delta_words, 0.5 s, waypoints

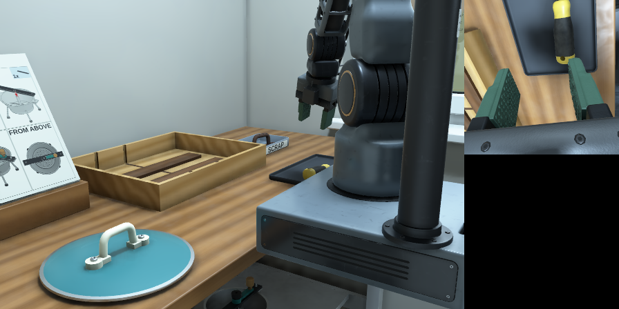R 200 210 1153, -4 95 31, 76 23 -61, 52. Base. Camera 368, 0 25 97, 100 1 0

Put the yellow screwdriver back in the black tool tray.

R up 10 away 1 tipaway 2 B500500500
